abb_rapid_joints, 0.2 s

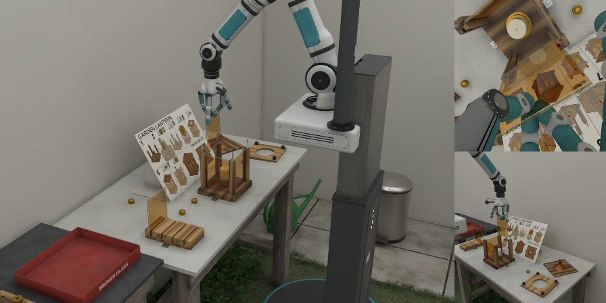R joints -4 17 122 0 42 4, 497 34 326, 0 0 -100, 100 1 0, 1, tips 0 -7 146, 90 -29 145, 6 7 148, -6 8 148, -94 -30 144. Torso joints 839. Base. Camera -481 1839 1073, 41 -82 -41, -89 -45 -1
MoveAbsJ [-4.4,16.5,121.6,-0.1,42.0,4.2], vmax, fine, tool0;
g_MoveTo 1.3;
Set_thumb [0.0,-6.9,145.8];
Set_index [89.6,-28.9,145.0];
Set_middle [5.9,7.4,147.9];
Set_ring [-5.8,7.6,147.6];
Set_little [-93.7,-30.2,143.7];
Set_torso [838.9];
Set_base [0.0,0.0,0.0];

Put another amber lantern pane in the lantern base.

MoveAbsJ [-4.3,17.2,120.7,-0.1,42.1,4.0], vmax, fine, tool0;
g_MoveTo 0.0;
Set_thumb [0.0,7.8,135.9];
Set_index [89.4,-28.7,145.1];
Set_middle [-5.2,-7.2,137.0];
Set_ring [5.8,-5.6,137.2];
Set_base [-0.1,0.1,0.0];
